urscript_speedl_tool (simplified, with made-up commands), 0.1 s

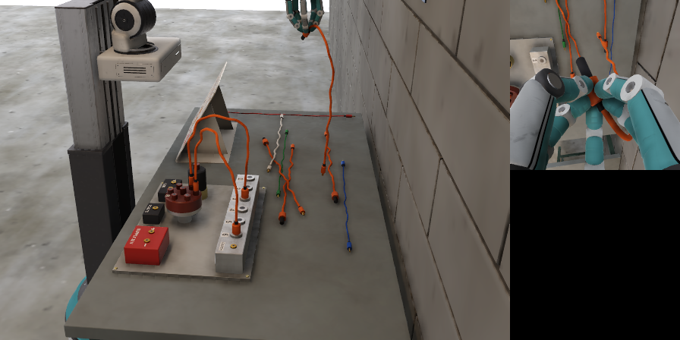R 154 327 1698, 13 99 -4, 49 -10 -87, 17, tips 0 -17 146, 12 -3 146, 10 12 146, -11 14 146, -12 -3 145. Base. Camera 832, 0 42 91, 100 0 0

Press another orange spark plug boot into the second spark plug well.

speedl(in_tool([-0.004, 0.002, -0.002, 0.00, 0.00, 0.00]), a=5)
rq_move(251)
set_thumb([0.000, 0.000, 0.000])
set_index([0.000, 0.000, 0.000])
set_middle([0.000, 0.000, 0.000])
set_ring([0.000, 0.000, 0.000])
set_little([0.000, 0.000, 0.000])
set_base([0.000, -0.150, 0.00])
